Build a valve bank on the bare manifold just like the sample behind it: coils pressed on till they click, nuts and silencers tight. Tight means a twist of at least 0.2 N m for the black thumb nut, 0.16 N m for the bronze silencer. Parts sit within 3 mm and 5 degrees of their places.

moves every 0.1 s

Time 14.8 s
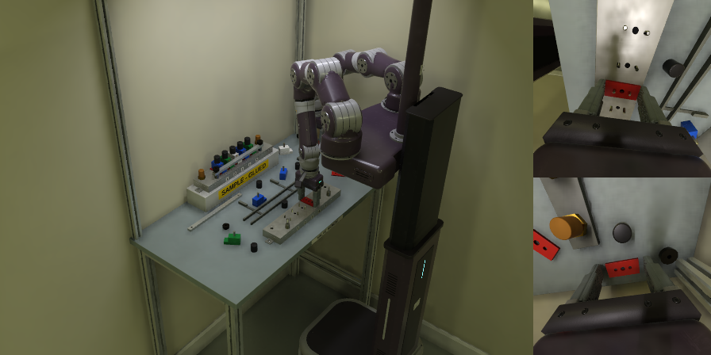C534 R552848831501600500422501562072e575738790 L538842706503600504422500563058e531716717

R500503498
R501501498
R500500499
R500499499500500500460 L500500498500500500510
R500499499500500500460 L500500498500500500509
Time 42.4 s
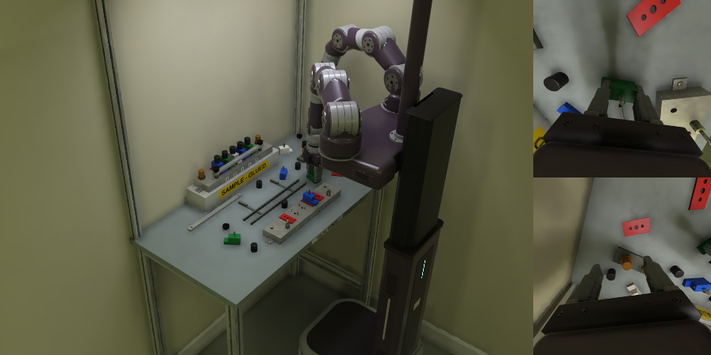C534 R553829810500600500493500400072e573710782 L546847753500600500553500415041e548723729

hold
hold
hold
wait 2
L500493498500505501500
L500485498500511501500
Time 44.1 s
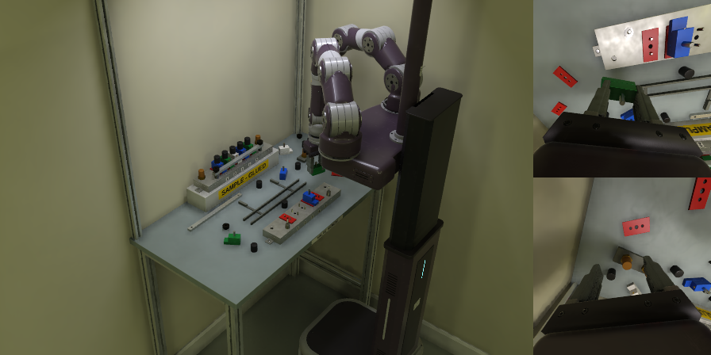C534 R553828810500600500493500400072e573710782 L546825734500600501409500458041e547699723

L500498470499547500500
L499500470499547501500e497499492
Re500501499 L499503469500547501500e497502498
L499506469500546501500e497506499
L500511475500539501500e497513501
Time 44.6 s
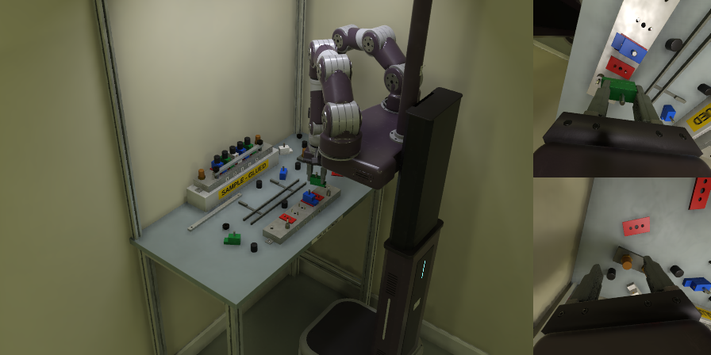C534 R553829810500600500493500400072e573710782 L545828718500600500410500544041e545699720

L500515482500530501500e497517504
L500515490500518500500
L500512496500507500500
L500506498
hold
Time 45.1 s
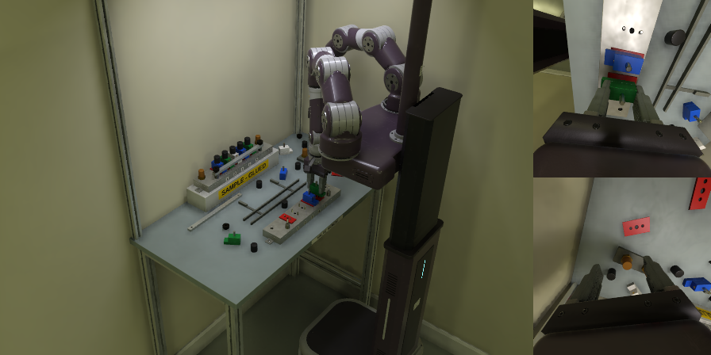C534 R553829810500600500493500400072e573710782 L545834715500600500422500563041e544707722

L501499498500500500500
hold
hold
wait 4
L500500499
L500501499
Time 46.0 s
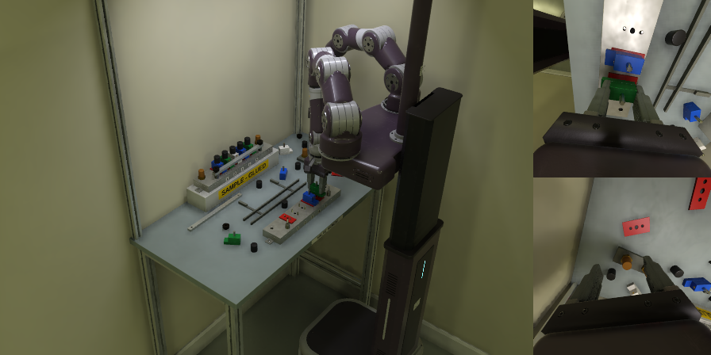C534 R553828810500600500493500400072e573710782 L546834715500600500422500563041e544707722

L499501500
L499502500
L500502499
L501502499
L501503499
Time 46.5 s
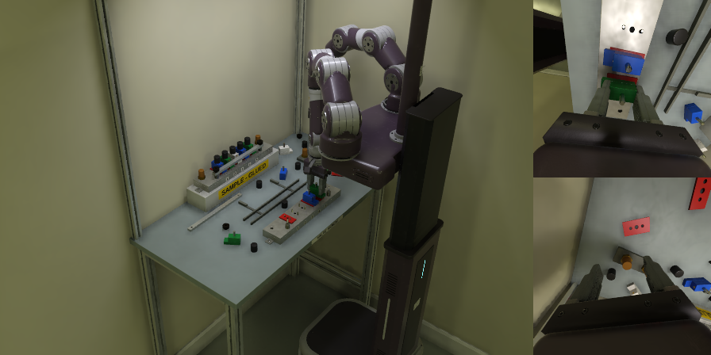C534 R553828810500600500493500400072e573710782 L545836715500600500422500563041e544709722

L500504498
L500504499
L500503499
L500502499
L500502499
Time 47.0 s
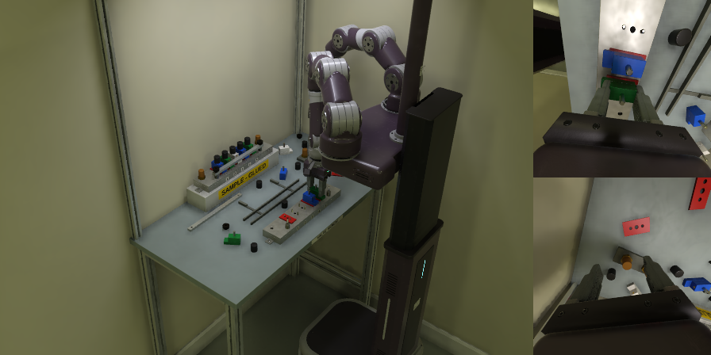C534 R553828810500600500493500400072e573710782 L545838715500600500422500563041e544711723

hold
hold
L500499499500500500500
hold
hold
hold
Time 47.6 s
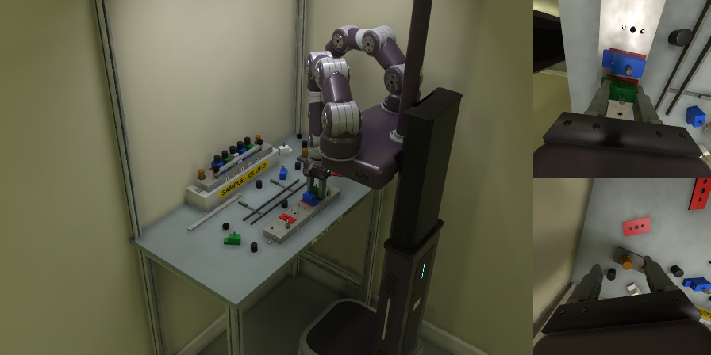C534 R553828810500600500493500400072e573710782 L545838715500600499422501563041e544711723

L500499499500500500510
L500499499500500500509
hold
hold
R502498497 L500497498
R505497494 L500490498501498500500
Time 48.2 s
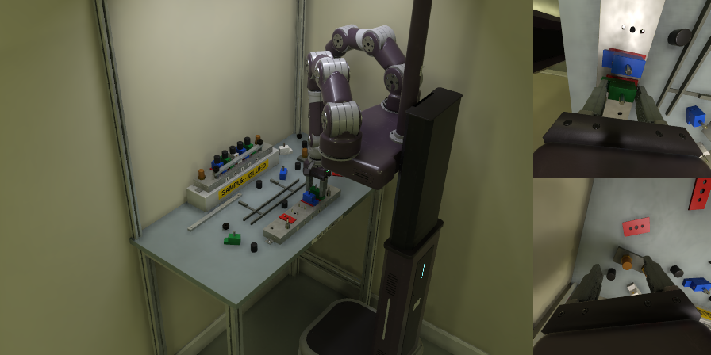C534 R554828810500600500493500400072e573710782 L545837715500600499422501563050e544710723

R510498489 L496482495501492500500
R518506481 L485473485500482500500
R523518476 L473469474500471500500
R520527479 L462476463500462500500
R514530484 L456485454500455500506
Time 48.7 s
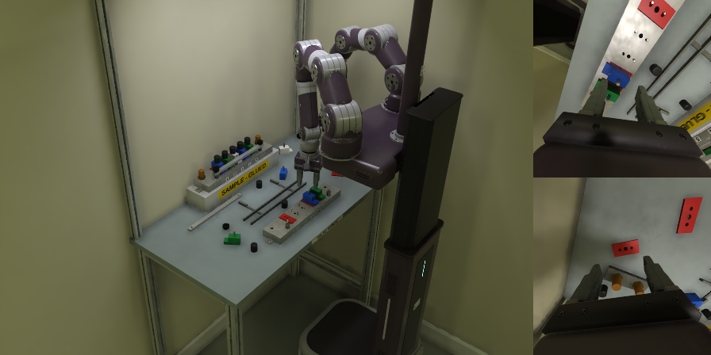C534 R563836801500600500493500400072e575712782 L534824705501600501403500525050e530698714

R507524491 L457490450499452500500
R503516496 L462491448499451501500
R502507498 L470491444499450501500
L476491441499450501500
R501498499 L481491436499451501500
